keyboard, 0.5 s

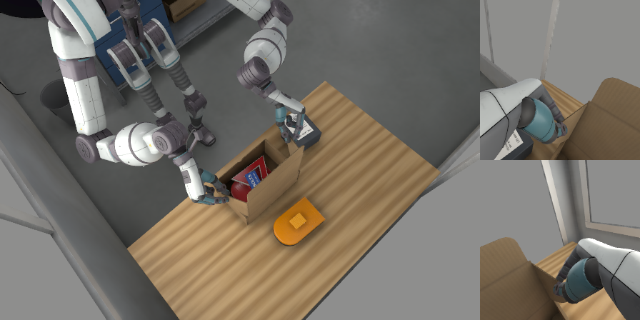R -108 1046 320, 70 70 -12, -16 0 -99, 0, tips 22 50 153, 25 69 155, 9 56 79. L 118 1045 522, 4 70 -71, -100 0 -5, 0, tips 23 -48 153, 25 -68 155, 9 -56 79. Base. Camera 1287, -5 92 39, 100 5 0

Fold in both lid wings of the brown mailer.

R> d23 w25 e10 L> a27 s21 q10
